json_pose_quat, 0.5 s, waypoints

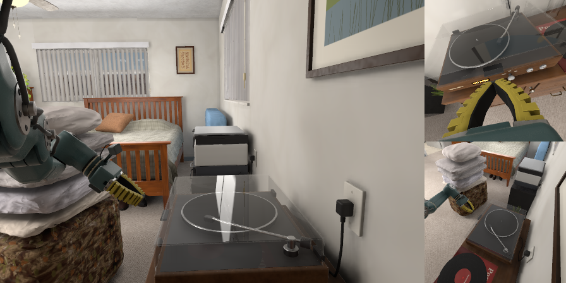R 496 -29 142, 0 -77 -64, -100 0 0, 0. Camera -190 -201 415, 98 -4 -17, -4 -100 -2
{"arm": {"position": [0.496, -0.029, 0.142], "rotation": [0.300, 0.640, -0.642, 0.298], "gripper": 0.000}}

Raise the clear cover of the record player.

{"arm": {"position": [0.500, -0.072, 0.068]}}
